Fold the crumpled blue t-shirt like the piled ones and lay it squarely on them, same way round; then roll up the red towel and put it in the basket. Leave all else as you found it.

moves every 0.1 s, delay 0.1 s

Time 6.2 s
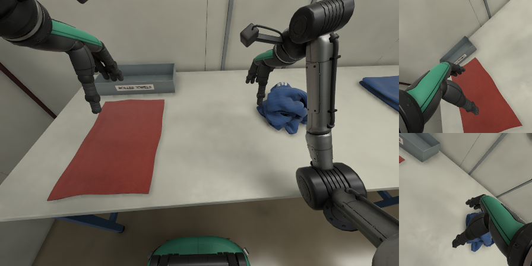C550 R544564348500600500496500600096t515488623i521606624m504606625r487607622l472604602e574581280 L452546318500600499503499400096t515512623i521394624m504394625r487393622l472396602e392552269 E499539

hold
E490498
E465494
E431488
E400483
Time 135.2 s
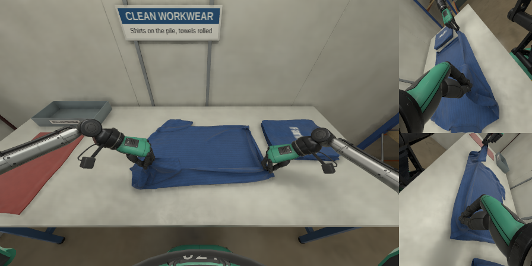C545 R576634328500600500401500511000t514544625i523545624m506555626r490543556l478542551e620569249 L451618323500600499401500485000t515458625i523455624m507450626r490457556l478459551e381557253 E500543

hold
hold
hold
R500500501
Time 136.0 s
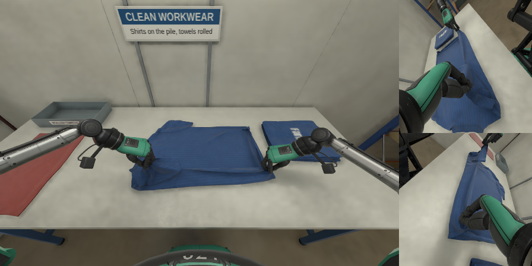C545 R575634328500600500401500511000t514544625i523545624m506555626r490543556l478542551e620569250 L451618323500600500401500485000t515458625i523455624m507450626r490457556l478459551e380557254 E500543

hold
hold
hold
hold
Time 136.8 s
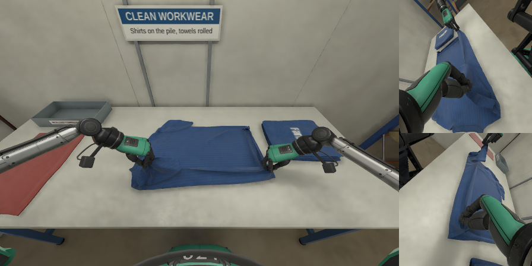C545 R575633328500600500401500511000t514544625i523545624m506555626r490543556l478542551e620568250 L451616323500600500401500485000t515458625i523455624m507450626r490457556l478459551e380556254 E500543

Re505507499 L500497500e497509500
R500498500e505508500 Le497510500
Re506508500 Le497511501
Re506509500 Le497513501
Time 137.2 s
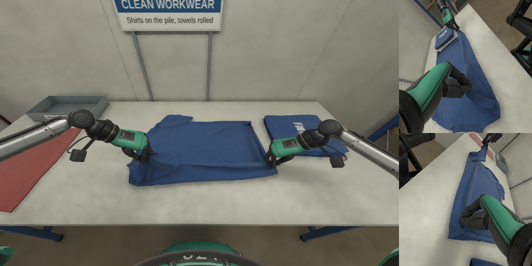C546 R575625326500600501401500511000t514544625i523545624m506555626r490543556l478542551e622564248 L451609321500600500401500485000t515458625i523455624m507450626r490457556l478459551e379553252 E500543

Re506510500 Le497513502
Re506509500 Le497513502
Re506509500 Le497514502
R500499500e506509501 Le497514502
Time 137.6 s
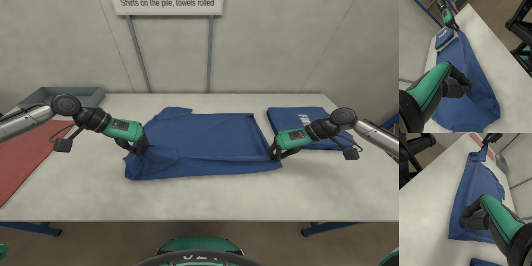C548 R575615323500600501401500511000t514544625i523545624m506555626r490543556l478542551e625558245 L451599317500600500401500485000t515458625i523455624m507450626r490457556l478459551e378549249 E500543

Re506509501 Le497515502
Re505508501 Le498515503
Re504507501 Le498514503
Re503506501 L500500500e499512502
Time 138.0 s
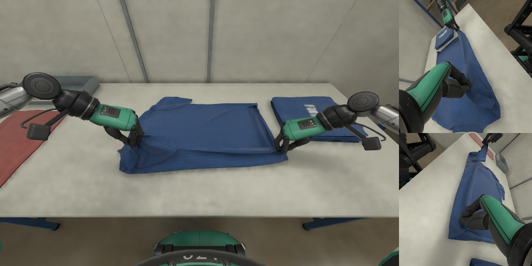C550 R575605319500600501401500511000t514544625i523545624m506555626r490543556l478542551e627551241 L451588313500600500401500485000t515458625i523455624m507450626r490457556l478459551e377544246 E500543

R500501499e503505501 Le499510502
Re502503501 Le499508502
Re502503501 Le499507502
L500500500
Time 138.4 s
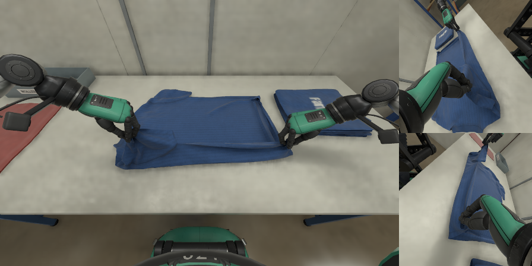C552 R575598317500600500401500511000t514544625i523545624m506555626r490543556l478542551e628547239 L451582311500600500401500485000t515458625i523455624m507450626r490457556l478459551e376543245 E500543

hold
hold
hold
hold
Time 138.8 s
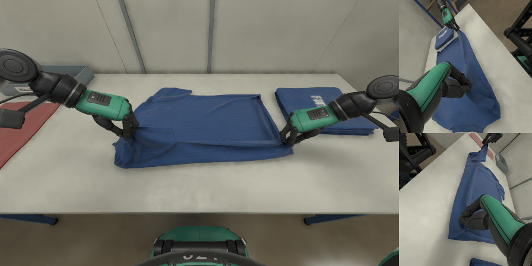C552 R575597316500600500401500511000t514544625i523545624m506555626r490543556l478542551e629546239 L451581310500600500401500485000t515458625i523455624m507450626r490457556l478459551e376542244 E500543

hold
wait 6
L500500501
R500501501499500500500 L500501504
R500501503498500500500 L500503507499499500500
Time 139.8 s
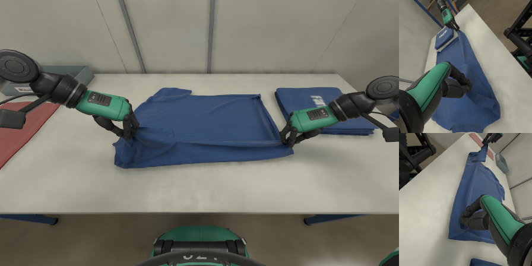C552 R575597316500600500401500511000t514544625i523545624m506555626r490543556l478542551e629546239 L451581310500600500401500485000t515458625i523455624m507450626r490457556l478459551e376542244 E500543

R501502505497500500500 L500505512499498500500
R501503506497501500500 L501505516499498499500
R501503507496501501500 L501506519498498499500
R501502507495501501500 L501507520498498500500
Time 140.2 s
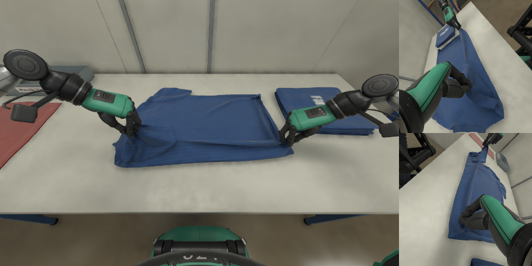C552 R576598318500600497401500511000t514544625i523545624m506555626r490543556l478542551e627551242 L451583315501600498402500483000t515458625i523455624m507450626r490457556l478459551e377546248 E500543

R501503508495501500500 L501507521499498500500
R501503508496501500500 L501507522499497500500
R501503507495501501500 L500507521498497499500
R501503507495501501500 L501507521498497499500
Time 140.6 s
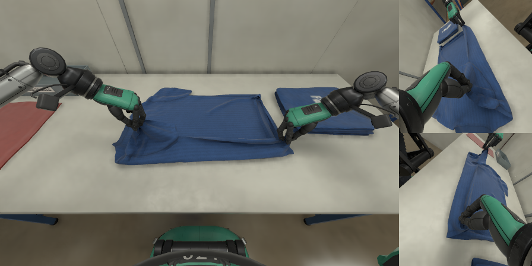C552 R576600321499599490401500513000t514544625i523545624m506555626r490543556l478542551e624556247 L451586324501600495402500479000t515458625i523455624m507450626r490457556l478459551e382551256 E500543

R501504508495500500500 L501508520498498500500
R501504508495500500500 L501509520498498500500
R501504507495501501500 L500510520498497499500
R500504507495501501500 L500511519497497499500
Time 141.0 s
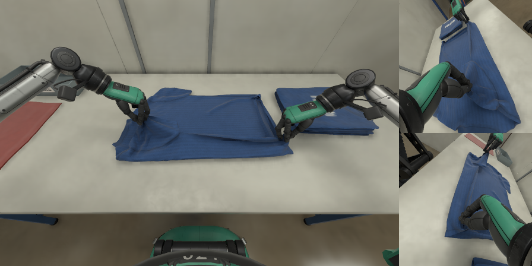C552 R576601324498598482401500513000t514544625i523545624m506555626r490543556l478542551e620561253 L452589333502600492403500476000t515458625i523455624m507450626r490457556l478459551e386555263 E500543

R500505507494501500500 L500512517497498499500
R500506507494501500500 L500513517497498499500
R501506507494501501500 L500514517497497499500
R501506507494501501500 L500515517496497499500
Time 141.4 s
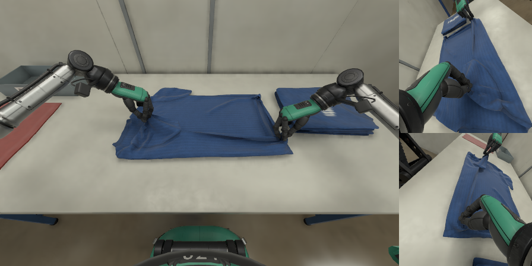C552 R576603327496596473401500515000t514544625i523545624m506555626r490543556l478542551e617563258 L452595341505599486404501472000t515458625i523455624m507450626r490457556l478459551e392558269 E500543

R500506507494501501500 L500516516496497499500
R500506507494501501500 L500516516496497499500
R500505506494501501500 L500514514496498499500
R500505505495501501500 L501512512496498499500
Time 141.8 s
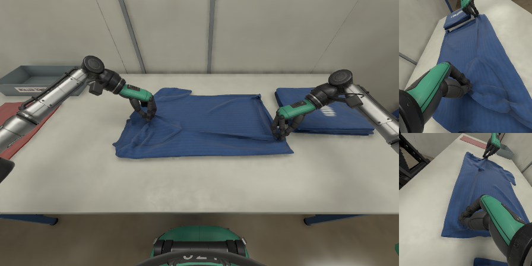C552 R576606329494593464401500516000t514544625i523545624m506555626r490543556l478542551e612565264 L452601348507598480405500468000t515458624i524455624m507450626r490457556l478459551e398561274 E500543

R500504504496501500500 L501509509497498499500
R500502503 L500506506
R500501501499500500500 L499503503
hold
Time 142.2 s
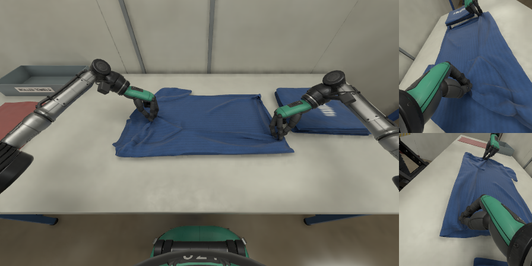C552 R576608331493591459402500518000t514544625i523545624m506555626r490543556l478542551e609566267 L452606352509597476406500466000t515458624i524455624m507450626r490457556l478459551e402562278 E500543

hold
hold
hold
R500499498 L500497498
R500497495 L500494495501500500500
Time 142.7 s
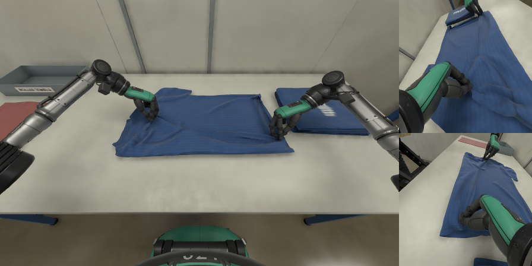C552 R576608331493591458402500517000t514544625i523545624m506555626r490543556l478542551e609566268 L452606352509597476406500466000t515458624i524455624m507450626r490457556l478459551e402562278 E500543

R500496492501500500500 L500491491502501501500
R500496490502500500500 L500489488502501501500
R500495488502500500500 L500487486502501501500
R500495486502500500500 L500486484503501501500
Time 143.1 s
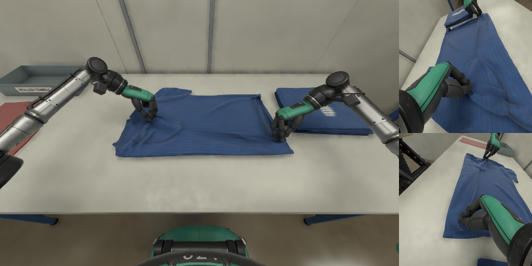C552 R576606328493591460402500517000t514544625i523545624m506555626r490543556l478542551e612566264 L452602348507597479406500467000t515458624i524455624m507450626r490457556l478459551e399561275 E500543

R500495486502500499500 L501487483503501501500
R500495486503499499500 L501488483503501500500
R499495485503499500500 L501489483502502500500e486493488
R499496485503500500500 L500490482502502501500
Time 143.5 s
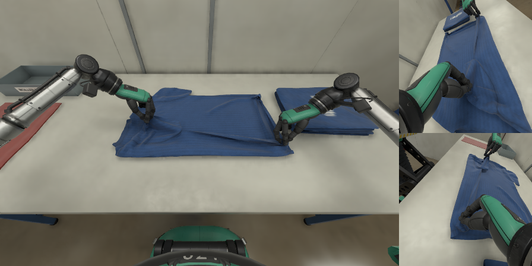C552 R576604322494593464401500516000t514544625i523545624m506555626r490543556l478542551e616564258 L452597341506598483405500469000t515458624i524455624m507450626r490457556l478459551e393560270 E500543

R500497485503500500500 L500491482503502501500
R500496485503499500500 L501491481503502501500
R500497484503499499500 L501493480503502501500
R500497484504499499500 L500494480
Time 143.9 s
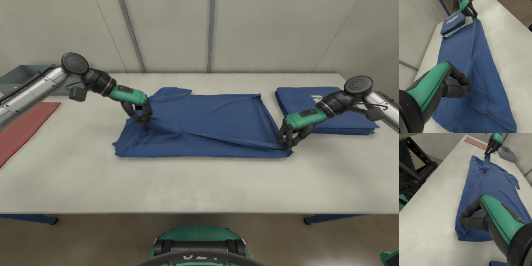C552 R576603315495595468401500516000t514544625i523545624m506555626r490543556l478542551e621561250 L453593333503599487404500471000t515458624i524455624m507450626r490457556l478459551e387557264 E500543

R500498485504499500500 L500495482502501500500
R500498487503499500500 L500496484502502500500
R500498491502499500500 L500497488
R500499494501499500500 L500498492501501500500
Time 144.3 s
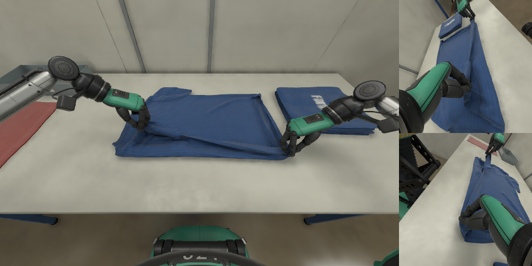C552 R576602309496596473401500514000t514544625i523545624m506555626r490543556l478542551e625555243 L453591326503600491404500474000t515458624i524455624m507450626r490457556l478459551e383554258 E500543

hold
R500500499
hold
hold
hold
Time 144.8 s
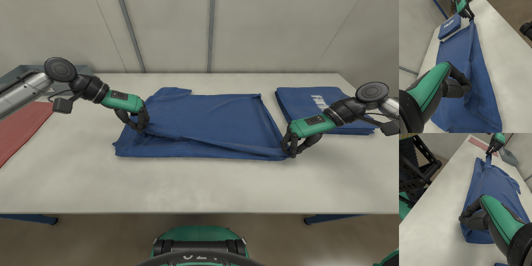C552 R576602308496596474401500514000t514544625i523545624m506555626r490543556l478542551e626553242 L453590324503600491403500474000t515458624i524455624m507450626r490457556l478459551e382553256 E500543

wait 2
L500497496501500501500
R500499499 L500494493
L500491490502500501500
R500500498 L500489487503500500500
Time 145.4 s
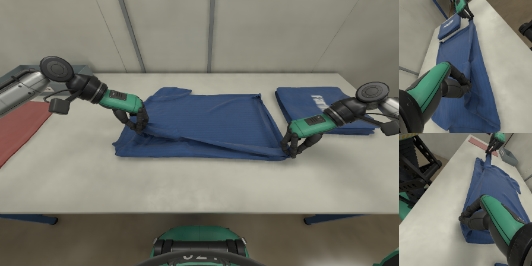C552 R576602308496596474401500514000t514544625i523545624m506555626r490543556l478542551e626553242 L453589322502600492403500474000t515458624i524455624m507450626r490457556l478459551e381552255 E500543

R499500498 L499487484503500501500
L500487482502500501500
R499499499 L500488481502501501500
R499500498 L500489481502501500500
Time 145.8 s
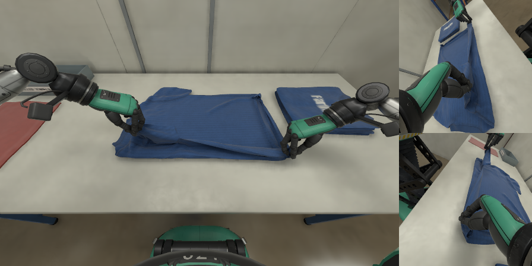C552 R576602308496596474401500514000t514544625i523545624m506555626r490543556l478542551e627552241 L453584316500600497403499474000t515458624i524455624m507450626r490457556l478459551e378548250 E500543

L500491481502501500500
L500492480502501500500
R500500499 L500493479501502500500
R499500498 L500495479
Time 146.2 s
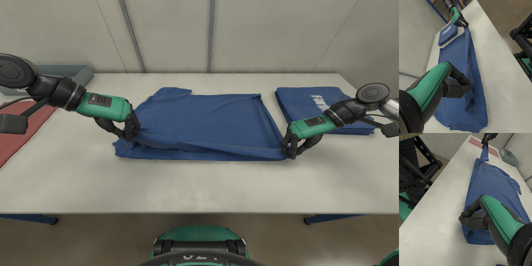C552 R576602307496596474401500514000t514544625i523545624m506555626r490543556l478542551e627552241 L453580307500600500403500476000t515458624i524455624m507450626r490457556l478459551e375541242 E500543

R499499498501500500500 L500497481500502500500
L500498483500502500500
L499499487
R499500500 L500499491500501500500
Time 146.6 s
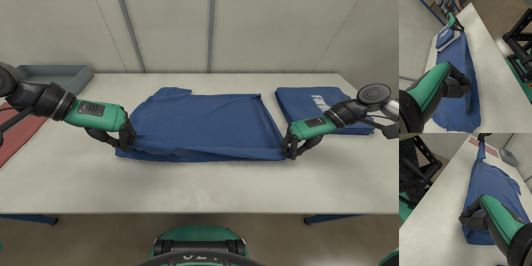C552 R575601307496597475401500514000t514544625i523545624m506555626r490543556l478542551e627551240 L453579299500600500402500478000t515458625i524455624m507450626r490457556l478459551e374533235 E500543

hold
L500500499
hold
hold
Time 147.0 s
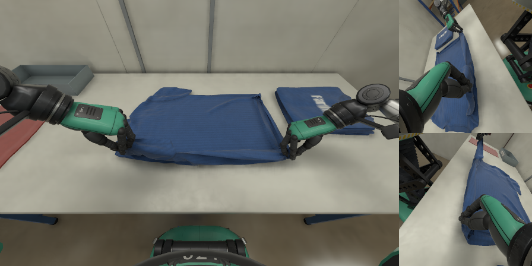C552 R575602307496597475401500514000t514544625i523545624m506555626r490543556l478542551e627551240 L453579298499600500402499479000t515458625i524455624m507450626r490457556l478459551e373531233 E500543

hold
hold
hold
hold
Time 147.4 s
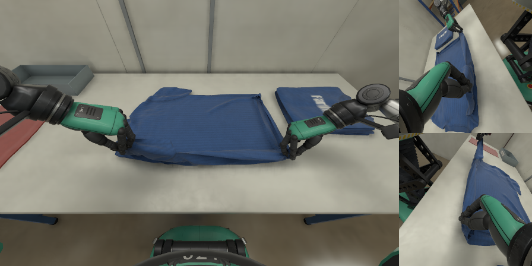C552 R575602307496597475401500514000t514544625i523545624m506555626r490543556l478542551e627551240 L453579298500600500402500479000t515458625i524455624m507450626r490457556l478459551e373531233 E500543

hold
hold
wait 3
R500500500 L500501503
R501500502499500500500 L500503508
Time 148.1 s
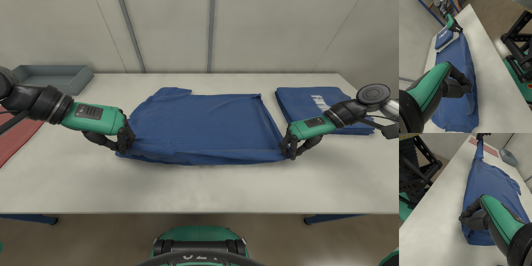C552 R575602307496597475401500514000t514544625i523545624m506555626r490543556l478542551e627551240 L453579298500600500402500479000t515458625i524455624m507450626r490457556l478459551e373531233 E500543

R501501504498500500500 L499505513499499500500
R500501505 L500507517498499499500
R500502506498501500500 L500509520498499499500
R500501506498501500500 L500509521498499500500
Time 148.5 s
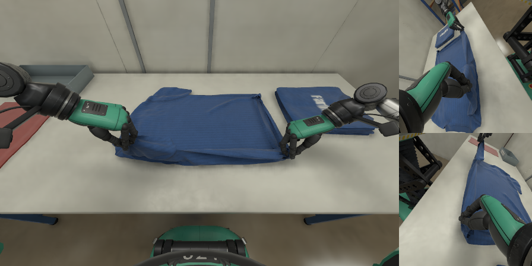C552 R575602308496596473401500514000t514544625i523545624m506555626r490543556l478542551e626554242 L453581303500600498402500478000t515458624i524455624m507450626r490457556l478459551e374537238 E500543

R501501506498500500500 L500509521498499500500
R501501506498500500500 L500510522499499499500
R500502506498500500500 L500510522499499499500e508513517
R500502506498500500500 L500510522498498500500
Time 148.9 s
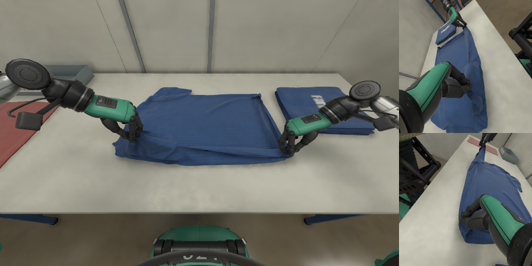C552 R575603311496595470401500514000t514544625i523545624m506555626r490543556l478542551e624557245 L453585312501600495403500477000t515458624i524455624m507450626r490457556l478459551e377546246 E500543

R501502507497500500500 L500510522498498500500
R501503506497500500500 L500512521498498499500
R501503507497500500500 L499511521498498499500
R500503506497501501500 L499512520497498499500
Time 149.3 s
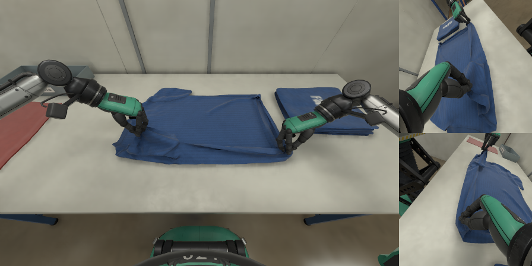C552 R576604313496594466401501514000t514544625i523545624m506555626r490543556l478542551e622561249 L453590322502600492403500474000t515458624i524455624m507450626r490457556l478459551e381552254 E500543

R500503506497501501500 L500513520497498499500
R501504506497501500500 L500514520497498499500
R501504507497501500500 L499514520496498499500
R501505506497501500500 L499515519496498499500
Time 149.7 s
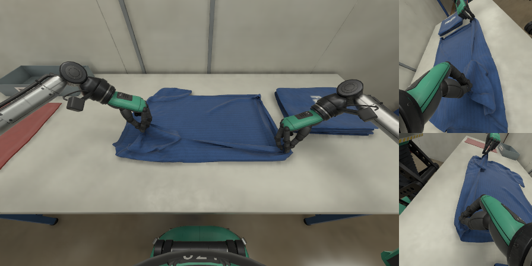C552 R576606316494592462401500516000t514544625i523545624m506555626r490543556l478542551e619563253 L452596330504599487404500471000t515458624i524455624m507450626r490457556l478459551e386557261 E500543

R501505506496501501500 L500515518496498499500
R501504506496501501500 L500515518496497499500
R500504506497501500500 L499513517496497499500
R500504505497500500500 L499512515497498499500
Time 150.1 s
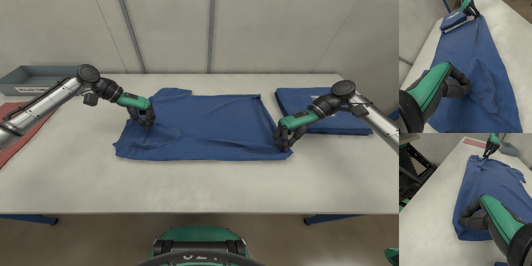C552 R576608319493590457401500517000t514544625i523545624m506555626r490543556l478542551e616566257 L452603338507598480405500468000t515458624i524455624m507450626r490457556l478459551e392561267 E500543

R501503504 L500509511498499499500
R501502503499501500500 L500506508499499499500
hold
R500500500500500500500
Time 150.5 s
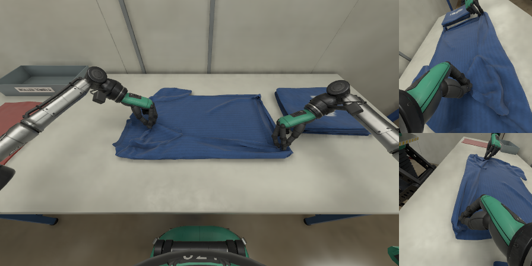C552 R576609320492588454402501518000t514544625i523545624m506555626r490543556l478542551e614567259 L452607343509597476406501466000t515458624i524455624m507450626r490457556l478459551e396563271 E500543

hold
hold
R500500501 L500501503
R500500503 L499502505500500501500
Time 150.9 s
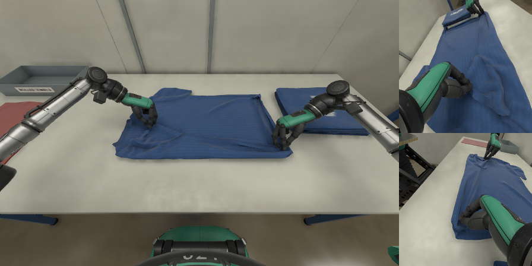C552 R576609321492588454402501518000t514544625i523545624m506555626r490543556l478542551e614567260 L452607344509597476406501466000t515458624i524455624m507450626r490457556l478459551e396563272 E500543

R500501504500500501500 L500502506
R500501504 L500502506
R500501504 L500502505
R500500504 L499502505500499500500
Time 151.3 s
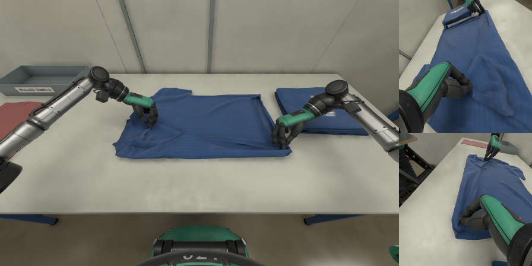C552 R576609322491588454402500518000t514544625i523545624m506555626r490543556l478542551e613567261 L452608346508597476406500466000t515458624i524455624m507450626r490457556l478459551e398564273 E500543

hold
L500500501
hold
L500500500
Rt507542474i493483491 Lt506459475i493517490m496523485
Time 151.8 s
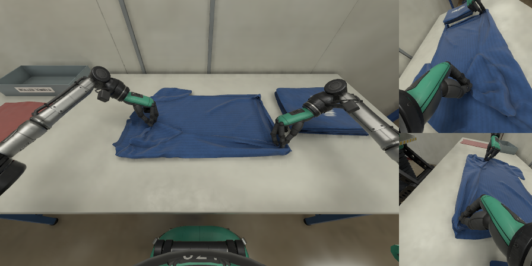C552 R576610323491588454402500518000t514544625i523545624m506555626r490543556l478542551e612567262 L452609347509597476406500465000t515458624i524455624m507450626r490457556l478459551e399564274 E500543

Rt505530484i496492495m499485490r500499502l500499501 Lt504471484i496508495m498513490r500500502l500501501
Rt502502496i500507500m500502496r500499504l501498505 Lt501498497i500493500m500495497r500501504l501501503
Rt501482500i502519502m500513499r500497507l500499505 L500499500t500516500i502480502m500481500r500501506l501502507
Rt502478500i503521500m501514499r500498507l501499507 Lt499521501i502479501m500481500r500501504
Rt501477501i502521500m501513501r500499505 Lt499520501i501480500m499484500
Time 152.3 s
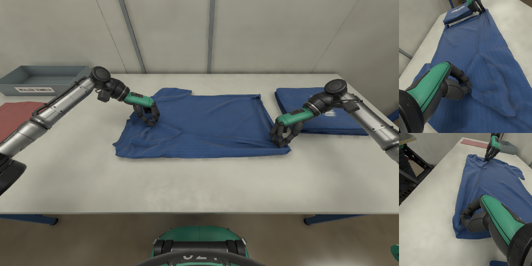C552 R576610323491588454402500518000t515541623i523553625m506560624r490541560l478540555e612567262 L452609347509597476406500465000t516460623i523446625m507442625r490458560l479460555e399564274 E500543

Rt500491500i500509499m500505500r500500502l501499503 Lt500508500i499492499m500495499r500500502l500500502
Rt500499500i500502500m500500501r500500502 Lt500501500i500499500r500500502l500500502
Ri500498500r500500501 Lm500502500r500500502
Rt500506500i500501501m500499500 Lr500500502
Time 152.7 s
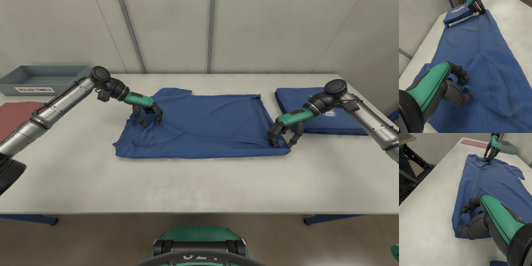C552 R576610323491588454402500518034t515522624i524571625m506571625r490540566l479539560e612567262 L452609347509597476406500465033t515477624i524429625m507429625r490459564l479461559e399564274 E500543

Rt500511499i499499500m500497499r500500498l500500498
R501499500t501515497i499496499m500495498r500500497 L500499500r500501501
Rt500510498r500500497l501500497 Lr500501501
Rt500503500i500498500m500498500r500500497
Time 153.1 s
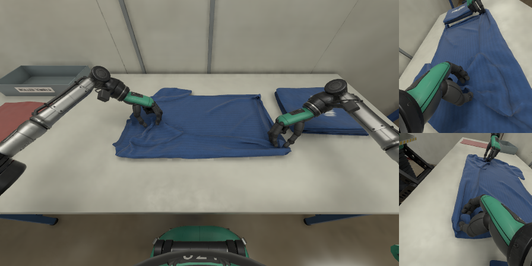C552 R576609323491588454402500518017t516535622i523569624m506567624r490540564l479539558e612567262 L452608347509597476406500465032t515477624i524430625m506430625r490459566l479461560e399564274 E500543

Rt499497501m500500501r500500497l501501497 L500499499
Rt500496501r500500497
R500499500t500497501r500501498l500501499
Rt500498501r500501500
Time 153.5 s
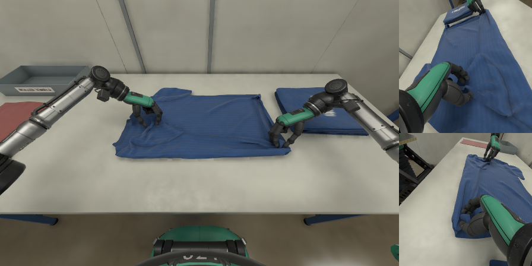C552 R577609323491588454402500518019t516533623i523568625m506566625r490540560l479540555e612567262 L452608347509597476406500465032t515477624i524430625m506430625r490460566l479461560e399564274 E500543

Rr500501501l500500501
Rt500499500r500500502l500500502
R500499500t500499500 L500499500t500503500i500497500m500497500
R500494501t500495501i500503501m500504501r500500502 L500493501t500508500i500491500m500491500
R500488503t500487501i500508501m500510501r500500502l500500502 L499487503t500509500i500490500m500490500
R500483505501501500500t500483500i500511500m500513500 L498483505500499500500t500507500
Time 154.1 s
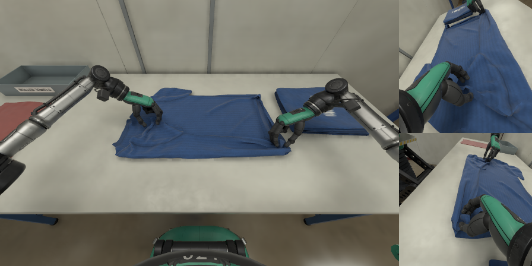C552 R577608323491588454402500518022t515531624i523569625m506567625r490541562l479540556e612567262 L452607347509597476406500465038t515480624i524426625m506426625r490460566l479461560e399563274 E500543

R501481507502502499500i500509500r500500502l500500502 L498481506500498501500
R502481509503504498500r500500502 L497480507501496501500
R503482510504506498500t500497500m500502500l500499501 L496482508502495502500e495490501
R504485511506508497500e508491496 L495486508503493502500
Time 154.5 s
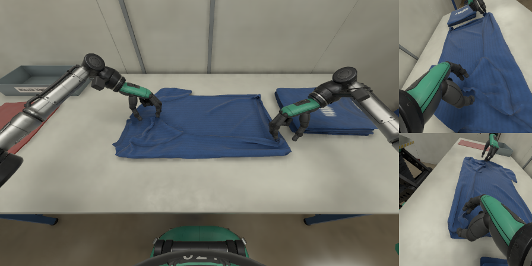C552 R577601327491590457402501521050t515515624i523580626m507580625r490541565l479540559e613565263 L451599350509597477407499462052t515486624i524420625m506420625r490460566l479461560e399561276 E500543

R504487511507509496500 L495488508504492502500
R504489511507510496500 L494490509504492502500
R504490511507510497500 L494491509504492502500
R504490511507510497500 L494491509504492503500
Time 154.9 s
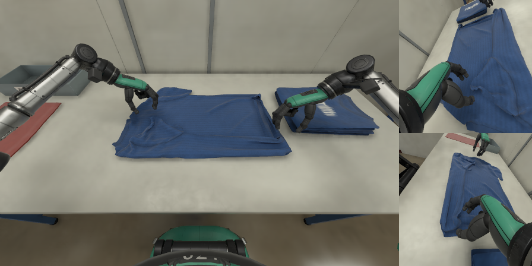C552 R578595332491594466406503534052t515513624i523580626m507580625r490541565l478539559e616561261 L449594354508598483412498452052t515487624i524419625m506419625r490460566l479461560e397557275 E500543

R504490511508510496500 L495491508503492503500
R505490511508510496500 L495491508503491502500
R504490511507510496500 L495491508504491502500
R504490512507510496500 L495490509504492502500
